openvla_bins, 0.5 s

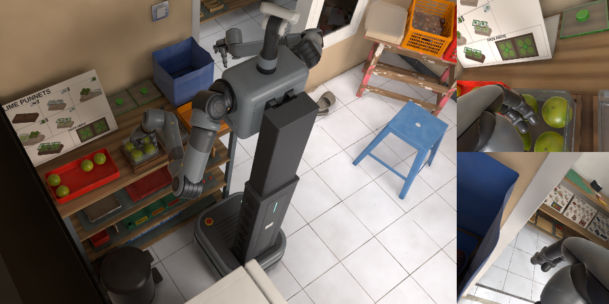R -33 -471 2260, -4 64 77, -32 -74 59, 96, tips 17 -13 122, 29 104 124, 6 107 125, -13 40 67. L -355 -38 1971, 19 59 78, 96 6 -28, 55, tips 15 -9 124, 27 -81 125, 6 -81 125, -14 -42 57. Base. Camera 1726, 7 -57 -82

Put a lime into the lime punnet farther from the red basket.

128 128 128 128 128 128 255 128 128 128 128 128 128 128 128 128 128 128 128 59 137 94 128 86 118 160 129 127 128 128 124 128 128 123 128 128 130 136 128 128 128
